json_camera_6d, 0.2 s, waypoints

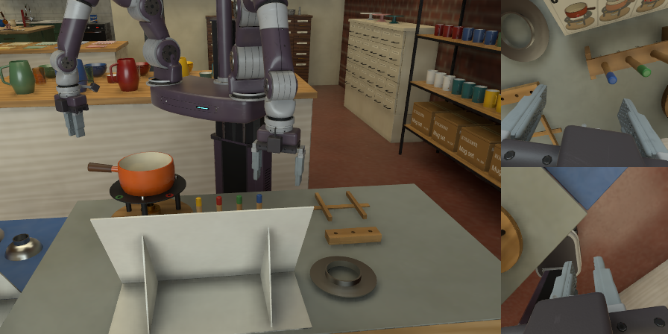R -562 -112 1342, 1 92 39, -87 -18 46, 25. L 66 23 1020, -1 92 39, -95 -13 29, 94. Base. Camera 645, -1 -92 -38
{"right": {"position": [-0.562, -0.112, 1.342], "rotation": [-0.491, 0.341, -0.802, -0.871, -0.182, 0.456], "gripper": 0.025}, "left": {"position": [0.066, 0.023, 1.020], "rotation": [-0.316, 0.372, -0.873, -0.949, -0.131, 0.288], "gripper": 0.094}, "base": [0.000, 0.000, 0.000]}

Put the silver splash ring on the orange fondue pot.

{"right": {"position": [-0.562, -0.113, 1.342], "rotation": [-0.491, 0.342, -0.801, -0.871, -0.183, 0.456], "gripper": 0.025}, "left": {"position": [0.143, 0.090, 0.994], "rotation": [-0.320, 0.367, -0.873, -0.947, -0.120, 0.297], "gripper": 0.094}, "base": [0.000, 0.000, -0.001]}
